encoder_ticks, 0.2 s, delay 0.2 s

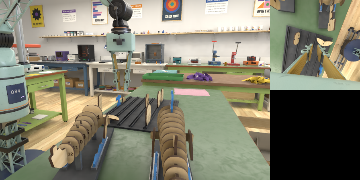R joints 4 47 91 -1 42 80, 884 -57 192, 0 -1 -100, -99 -12 0, 22. Torso joints 150. Camera 1202 -858 363, -29 93 -22, 95 30 0
2089,2584,3079,2039,2530,2958,22,150

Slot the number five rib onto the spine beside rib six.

2005,2617,3030,2049,2543,3083,22,150
